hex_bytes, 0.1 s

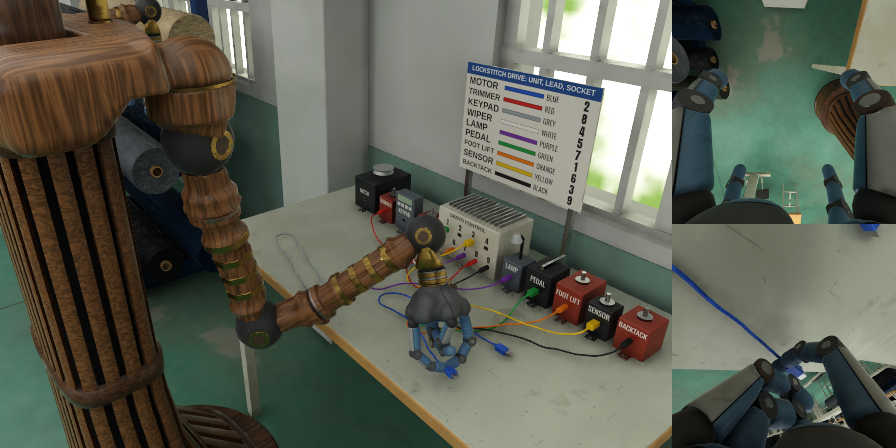R 213 802 911, 14 90 -42, 28 -44 -85, 0, tips 0 33 125, 9 -1 163, -1 -29 69, -9 -1 163. L -582 478 1860, 0 100 0, 99 0 -14, 195, tips 0 110 179, 110 0 179, 0 -110 179, -110 0 179. Base. Camera 1640, -1 45 89, 100 2 0

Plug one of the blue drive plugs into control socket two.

7D77FE7FA8007EF829FFF800800800800800800800800800800800800800800800800800800000800800800800800800800800800800800800800800800
